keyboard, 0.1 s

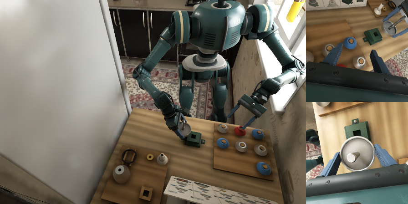R 108 744 504, 48 87 -12, -24 0 -97, 83. L 353 684 494, -64 65 -41, -62 -14 77, 70. Base. Camera 820, -4 73 68, 100 6 0

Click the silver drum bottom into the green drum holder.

R> f1 x11
